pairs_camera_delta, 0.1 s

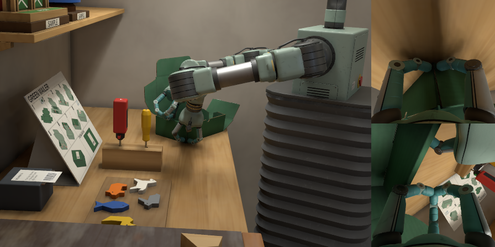R -89 -24 1852, -46 81 -36, -39 -55 -74, 0, tips 0 -6 130, 6 5 132, -7 5 132. L 3 69 1862, -17 83 53, -91 6 -40, 14, tips 0 16 130, 10 -6 130, -13 -9 131. Base. Camera 1438, 5 -96 -27

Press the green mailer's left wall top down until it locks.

R: position x=+7 y=-19 z=+3 rotation rx=-1.6 ry=+0.0 rz=+1.1 thumb thumb_x=+0 thumb_y=-2 thumb_z=+0 index index_x=-1 index_y=+0 index_z=-1 middle middle_x=+2 middle_y=-2 middle_z=-1 | L: position x=-1 y=+1 z=+0 rotation rx=+0.0 ry=+0.0 rz=+0.1 grip=-1 thumb thumb_x=+0 thumb_y=+0 thumb_z=+0 index index_x=+0 index_y=+0 index_z=+0 middle middle_x=+2 middle_y=-1 middle_z=+0 | base forward=+0 left=+0 turn_left=+0.0
